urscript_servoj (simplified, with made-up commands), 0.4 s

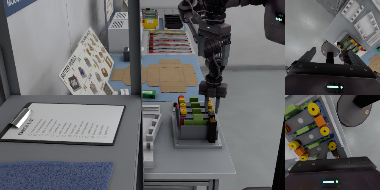R joints 71 37 -101 106 -72 -21 119, 381 -129 143, 0 0 -100, -62 78 0, 32. L joints 121 5 -110 78 -80 33 161, 511 -6 439, 0 0 -100, 0 -100 0, 110. Torso joints 916. Base. Camera 1296 849 829, -46 -78 -42, -86 51 -2
right: servoj([1.2449, 0.6527, -1.7675, 1.8526, -1.2604, -0.3581, 2.0700])
right: rq_move(182)
left: servoj([2.1069, 0.0857, -1.9279, 1.3658, -1.3892, 0.5808, 2.8068])
left: rq_move(0)
set_torso([0.916])
set_base([0.000, 0.000, 0.0000])

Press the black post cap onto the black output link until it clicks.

right: servoj([1.3336, 0.7351, -1.8189, 1.9394, -1.2507, -0.3104, 2.0411])
left: servoj([2.1066, 0.0849, -1.9273, 1.3669, -1.3891, 0.5800, 2.8086])
